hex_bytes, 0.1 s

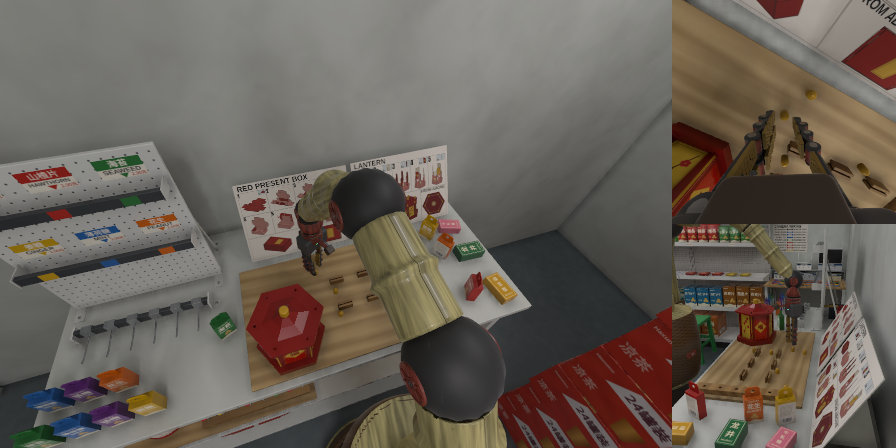R -73 871 573, 0 100 -1, 67 0 74, 28. Camera 945, 0 75 66, 100 0 0

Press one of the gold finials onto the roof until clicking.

800800800800800800C98
